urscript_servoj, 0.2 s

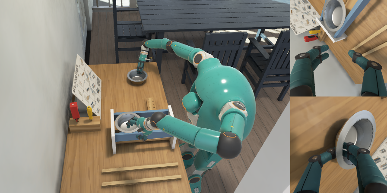R joints 43 76 -73 24 -25 82 57, 364 -647 39, 25 49 -84, 38 75 55, 0, tips 0 -4 143, 12 9 146, -12 10 145. L joints 123 84 -111 118 108 -38 -1, 488 178 311, 39 -44 -81, -50 63 -59, 50, tips 0 34 145, 12 -33 146, -12 -33 146. Torso joints 479. Base. Camera 566 958 1283, -11 -72 -68, -99 12 4
servoj([0.7420, 1.3230, -1.2682, 0.4139, -0.4295, 1.4274, 0.9976]) # right
rq_move(255) # right
set_thumb([0.000, -0.004, 0.143]) # right
set_index([0.012, 0.009, 0.146]) # right
set_middle([-0.012, 0.010, 0.145]) # right
servoj([2.1452, 1.4655, -1.9321, 2.0524, 1.8923, -0.6564, -0.0092]) # left
rq_move(155) # left
set_thumb([0.000, 0.034, 0.145]) # left
set_index([0.012, -0.033, 0.146]) # left
set_middle([-0.012, -0.033, 0.146]) # left
set_torso([0.479])
set_base([0.000, 0.000, 0.0000])

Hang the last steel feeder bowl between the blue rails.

servoj([0.7419, 1.3238, -1.2679, 0.4147, -0.4287, 1.4278, 0.9976]) # right
set_thumb([0.000, 0.026, 0.121]) # right
set_index([0.012, -0.019, 0.130]) # right
set_middle([-0.012, -0.016, 0.131]) # right
rq_move(154) # left
set_base([0.000, 0.000, 0.0001])
